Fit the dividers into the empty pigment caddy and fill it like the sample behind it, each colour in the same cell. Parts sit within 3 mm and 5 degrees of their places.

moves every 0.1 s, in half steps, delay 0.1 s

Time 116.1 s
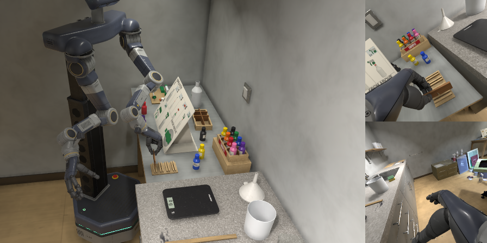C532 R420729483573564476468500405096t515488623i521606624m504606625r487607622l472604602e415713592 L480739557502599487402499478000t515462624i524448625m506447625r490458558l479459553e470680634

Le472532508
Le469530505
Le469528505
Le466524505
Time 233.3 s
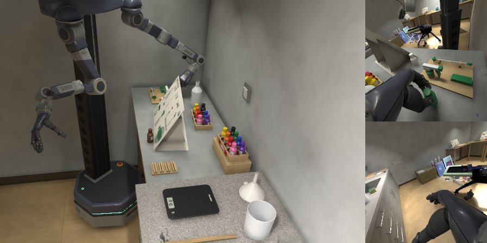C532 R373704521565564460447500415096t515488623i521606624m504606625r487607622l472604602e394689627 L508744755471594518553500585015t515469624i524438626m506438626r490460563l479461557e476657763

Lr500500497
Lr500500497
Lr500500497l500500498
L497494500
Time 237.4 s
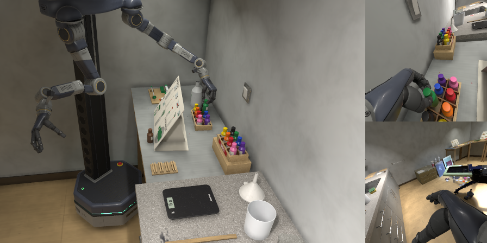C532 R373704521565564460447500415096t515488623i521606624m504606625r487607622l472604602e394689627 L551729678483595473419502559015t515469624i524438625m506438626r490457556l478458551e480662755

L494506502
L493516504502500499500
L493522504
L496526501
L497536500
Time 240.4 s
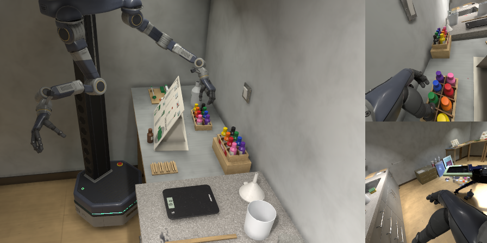C532 R373704521565564460447500415096t515488623i521606624m504606625r487607622l472604602e394689627 L549727681481595475424502565049t515485625i524421625m506421626r490460566l479461560e478662756

L480414520498524501500e507464526
L482418519500524500500e509466522
L485428516500522500500e509468516
L489448512498516501500
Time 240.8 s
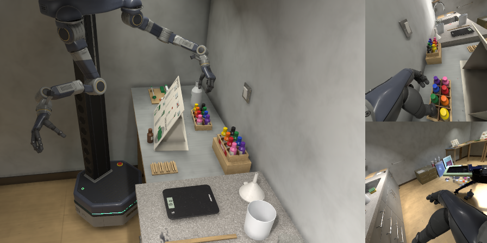C532 R373704521565564460447500415096t515488623i521606624m504606625r487607622l472604602e394689627 L545709685477595478437503578050t515486624i524420625m506421626r490460566l479461560e479654763

L492466507498510501500
L494482505500506500500
L497490503
hold
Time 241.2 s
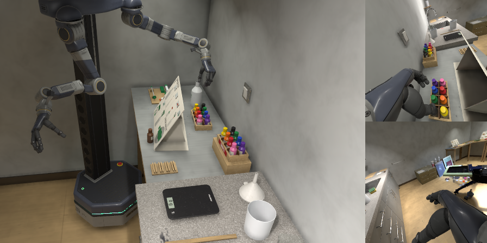C532 R373704521565564460447500415096t515488623i521606624m504606625r487607622l472604602e394689627 L543701687475595480444503583050t515486624i524420625m506421626r490460566l479461560e480651764

L496496501
hold
hold
hold
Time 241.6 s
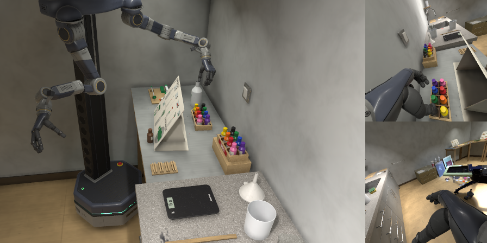C532 R373704521565564460447500415096t515488623i521606624m504606625r487607622l472604602e394689627 L543701687475595480444503583050t515486624i524420625m506421626r490460566l479461560e480651765

hold
hold
hold
hold
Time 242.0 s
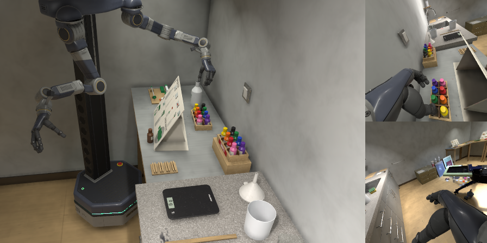C532 R373704521565564460447500415096t515488623i521606624m504606625r487607622l472604602e394689627 L543701687475595480444503583050t515486624i524420625m506421626r490460566l479461560e480651765

hold
hold
hold
hold
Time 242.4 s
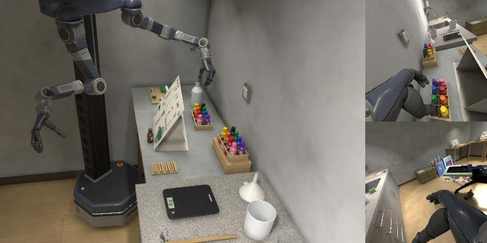C532 R373704521565564460447500415096t515488623i521606624m504606625r487607622l472604602e394689627 L543701687475595480444503583050t515486624i524420625m506421626r490460566l479461560e480651765

done
